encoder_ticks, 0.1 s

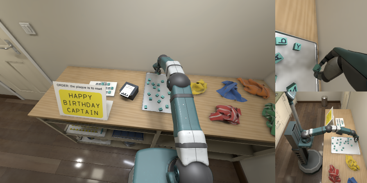R joints -7 67 46 31 -40, 830 80 65, 13 -37 -92, 78 61 -14, 10, tips 15 28 124, 15 63 125, 6 44 70. Torso joints 620. Base. Camera 17 182 747, 63 7 -77, 12 -99 0
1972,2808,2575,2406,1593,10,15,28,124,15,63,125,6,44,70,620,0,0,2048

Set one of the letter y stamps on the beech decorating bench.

1970,2655,2818,2318,1596,0,15,37,122,17,54,123,6,44,67,620,0,0,2048
